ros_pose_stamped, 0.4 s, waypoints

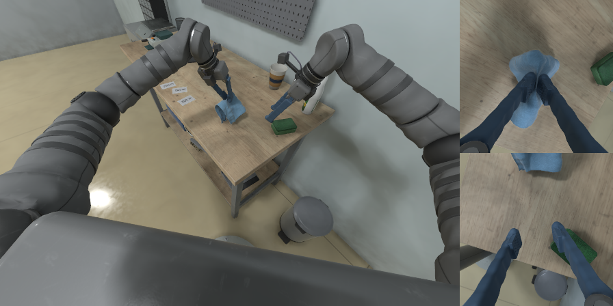R 569 -74 1031, 13 39 -91, 95 -31 0, 49. L 654 111 1014, 24 -34 -91, -32 -91 25, 3. Camera 91 12 1416, 57 9 -82, 16 -99 0
right_pose: {position: {x: 0.5689, y: -0.0736, z: 1.0314}, orientation: {x: -0.792, y: -0.574, z: -0.170, w: 0.123}}
right_gripper: {position: 0.0495}
left_pose: {position: {x: 0.6545, y: 0.1114, z: 1.0136}, orientation: {x: 0.967, y: -0.142, z: 0.148, w: 0.153}}
left_gripper: {position: 0.0028}

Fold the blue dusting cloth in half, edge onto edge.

right_pose: {position: {x: 0.5689, y: -0.0733, z: 1.0313}, orientation: {x: -0.792, y: -0.574, z: -0.169, w: 0.123}}
left_pose: {position: {x: 0.6834, y: 0.1939, z: 0.9495}, orientation: {x: 0.937, y: -0.107, z: 0.116, w: 0.312}}
left_gripper: {position: 0.0041}
